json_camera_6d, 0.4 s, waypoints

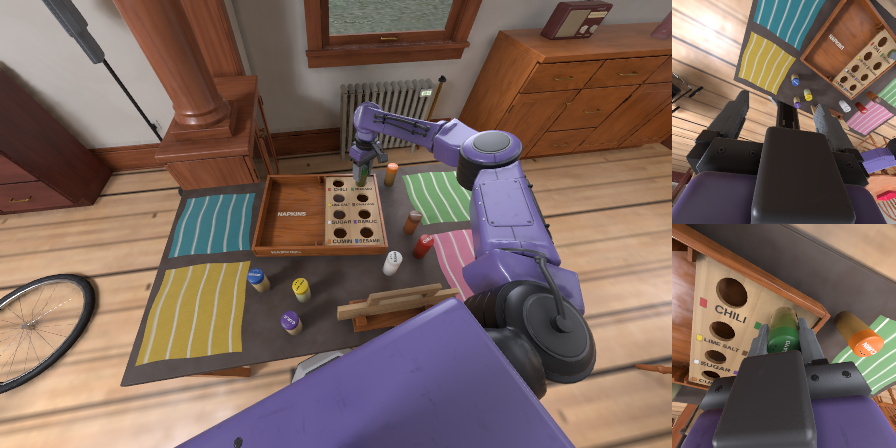R 93 -177 800, 0 57 82, 77 -53 37, 39. L -341 -193 256, 0 57 82, 91 -35 24, 94. Base. Head -25 55. Camera 640, 0 -57 -82
{"right": {"position": [0.093, -0.177, 0.800], "rotation": [-0.644, -0.628, 0.437, 0.765, -0.527, 0.369], "gripper": 0.039}, "left": {"position": [-0.341, -0.193, 0.256], "rotation": [-0.422, -0.744, 0.517, 0.907, -0.346, 0.242], "gripper": 0.094}, "base": [0.000, 0.000, 0.000], "head": [-0.437, 0.960]}

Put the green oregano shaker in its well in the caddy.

{"right": {"position": [0.093, -0.169, 0.813], "rotation": [-0.643, -0.630, 0.436, 0.766, -0.527, 0.368], "gripper": 0.035}, "left": {"position": [-0.341, -0.192, 0.256], "rotation": [-0.423, -0.744, 0.517, 0.906, -0.346, 0.243], "gripper": 0.094}, "base": [0.000, 0.000, 0.000], "head": [-0.437, 0.959]}
